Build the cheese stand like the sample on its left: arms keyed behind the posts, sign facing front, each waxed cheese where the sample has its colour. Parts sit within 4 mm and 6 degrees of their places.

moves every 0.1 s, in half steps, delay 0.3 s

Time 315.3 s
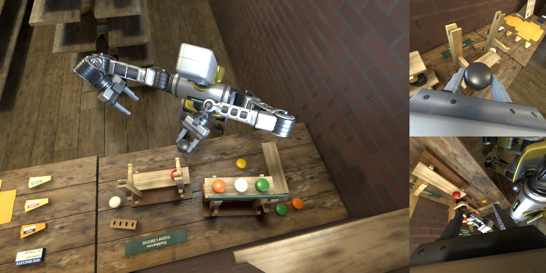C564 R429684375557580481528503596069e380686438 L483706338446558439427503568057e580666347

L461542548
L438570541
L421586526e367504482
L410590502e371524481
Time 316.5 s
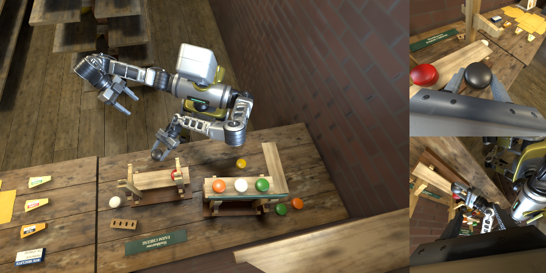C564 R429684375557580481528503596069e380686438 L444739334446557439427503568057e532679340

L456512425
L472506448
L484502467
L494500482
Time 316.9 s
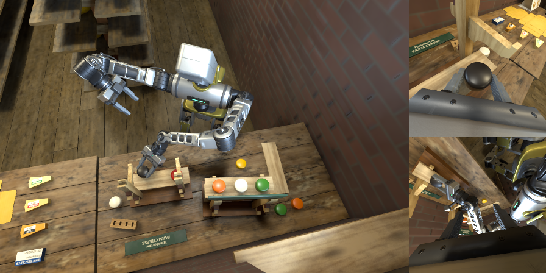C564 R429684375557580481528503596069e380686438 L429746316446557439427503568057e525687340

hold
hold
hold
hold
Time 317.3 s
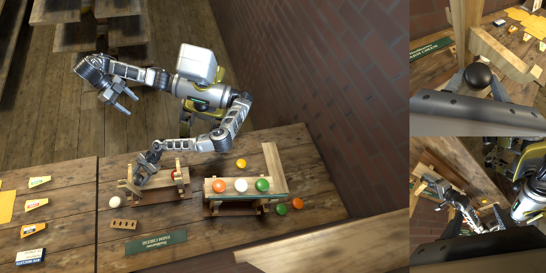C564 R429684375557580481528503596069e380686438 L426747310446557439427503568057e523690339

hold
L500508500499500498500
L499516498
L499518498
L500514500
hold
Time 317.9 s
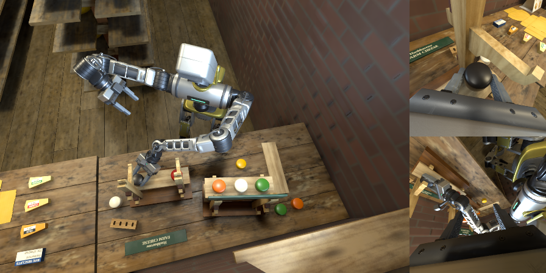C564 R429684375557580481528503596069e380686438 L426748310446557438427504568057e523691339

L500502500
hold
hold
L500502500500500500512
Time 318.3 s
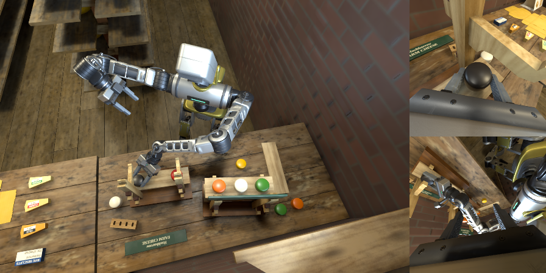C564 R429684376557580481528503596069e380686438 L426750309446557438427504568057e523692339

hold
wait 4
L507490509
L519480521499500498500
L533466535e526460500
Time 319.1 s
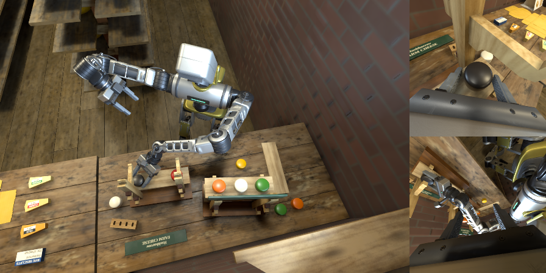C564 R429684375557580481528503596069e380686438 L426750309446557438427504568069e523692339

L541456549e531454501
L543448558498504501500e540450502
L539446563495510504500e542452502
L521432565491524507500e545456503
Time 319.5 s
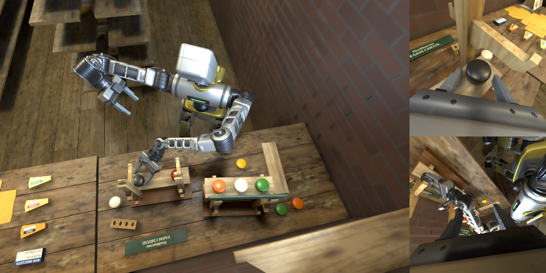C564 R429684375557580481528503596069e380686438 L431745315446557438427505568069e528685339

L499418567483540511500e548460503
L491418573480552510500e552464505
L496424579478558507500e556466507
L506436582470562498500e560462512
